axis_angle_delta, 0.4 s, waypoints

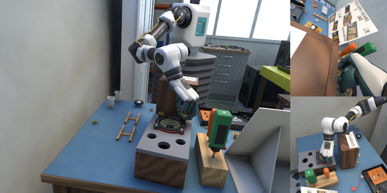R 466 -523 138, -7 -3 -100, 96 28 -8, 8, tips 14 37 123, 24 60 125, 6 59 124, -10 40 59, -22 40 54. Base. Camera 892 -1044 456, -73 58 -36, 60 80 7

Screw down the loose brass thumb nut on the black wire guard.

position: 0.0 0.1 0.1; rotation: 0.01 -0.01 -1.00 27.8; gripper: 0.0; thumb: 0.3 1.4 -0.5; index: -0.2 -0.8 -0.3; middle: 0.0 -0.6 -0.3; ring: 0.0 0.1 -0.2; little: 0.0 0.1 -0.3
base: 0.0 0.0 0.0
